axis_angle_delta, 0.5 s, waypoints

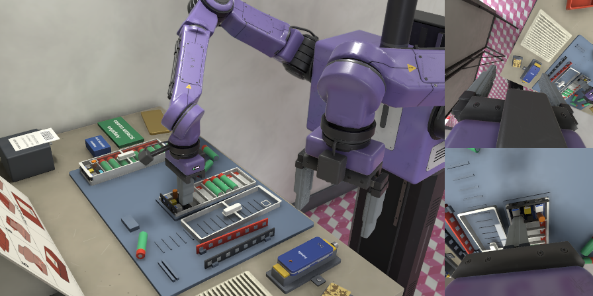R 510 -166 840, 1 0 -100, -4 -100 0, 0. L 520 256 1068, 0 0 -100, 27 -96 0, 94. Base. Camera 990 600 1505, -52 -68 -51, -80 61 0

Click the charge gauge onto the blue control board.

right position: 0.0 -0.1 -1.7; rotation: -0.04 0.99 0.17 0.4; gripper: 0.0
left position: 0.2 0.0 -0.1; rotation: -0.05 1.00 0.02 0.1
